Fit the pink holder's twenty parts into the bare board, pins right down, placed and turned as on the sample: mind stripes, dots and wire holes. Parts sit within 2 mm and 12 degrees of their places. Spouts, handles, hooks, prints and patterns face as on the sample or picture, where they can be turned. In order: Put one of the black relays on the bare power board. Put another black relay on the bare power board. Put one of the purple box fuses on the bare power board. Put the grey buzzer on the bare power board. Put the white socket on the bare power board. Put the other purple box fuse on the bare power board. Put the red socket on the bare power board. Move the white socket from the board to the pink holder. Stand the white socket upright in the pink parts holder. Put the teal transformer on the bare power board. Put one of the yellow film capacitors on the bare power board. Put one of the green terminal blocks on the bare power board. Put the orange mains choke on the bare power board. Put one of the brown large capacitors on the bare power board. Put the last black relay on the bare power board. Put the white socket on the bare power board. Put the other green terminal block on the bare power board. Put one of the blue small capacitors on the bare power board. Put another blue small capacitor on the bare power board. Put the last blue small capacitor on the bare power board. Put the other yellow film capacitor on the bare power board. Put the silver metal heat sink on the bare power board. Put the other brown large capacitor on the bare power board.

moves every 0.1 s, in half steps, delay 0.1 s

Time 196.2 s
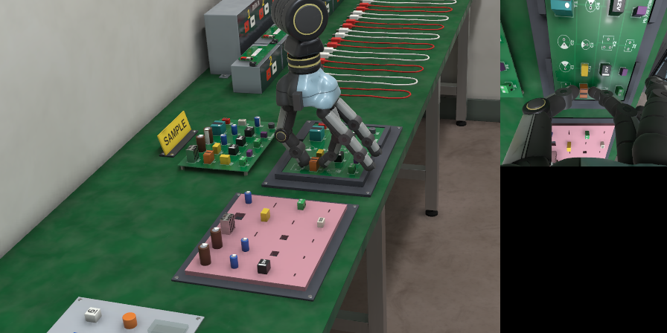C527 R514676600504600498594496465020t500477676i530613666m500521679r470614666e581516620

Rt500498500i500510492r500509493
Rr500509493
Ri500504496
Rr500504497
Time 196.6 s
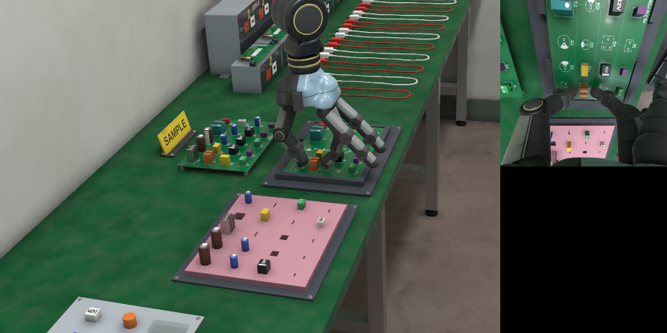C527 R514676600504600498594496465023t500475676i530622659m500522678r470622660e581516620

hold
R499496498
R499488498
R495478491r500501499
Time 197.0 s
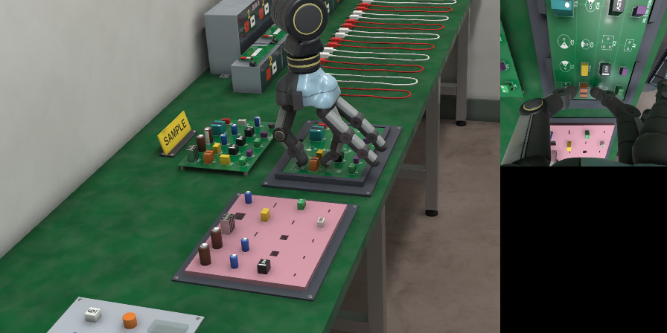C527 R514675600504600498594496465024t500475676i530624657m500522678r470623658e581515620

R485468480
R470464459
R457468438r500502498
R445476423
